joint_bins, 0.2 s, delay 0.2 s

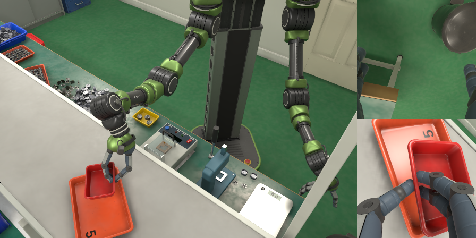R joints 36 71 47 -144 103 -129, 771 -630 370, 57 -30 -76, -4 -94 34, 0, tips 0 -9 144, 12 7 146, -12 6 146. L joints -5 35 56 -36 -71 -111, 717 221 -15, 4 -1 -100, 54 84 1, 126, tips 0 75 145, 12 -74 147, -12 -74 147. Torso joints 536. Camera 1343 -483 1201, -70 8 -71, 11 99 0

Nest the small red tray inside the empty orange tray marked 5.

130 134 114 130 123 116 0 128 128 128 128 128 128 128 128 128 128 128 128 128 128 128 255 128 128 128 128 128 128 128 128 128 128
